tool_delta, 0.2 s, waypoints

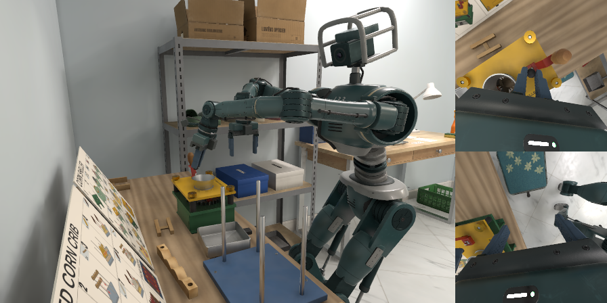R 60 264 1162, 0 100 1, 91 0 40, 94. L -119 276 1028, -33 94 10, 34 2 94, 17. Base. Camera 455, 0 22 98, 100 2 0

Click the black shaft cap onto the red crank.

R500500500 L498500504500500500484 B500500500
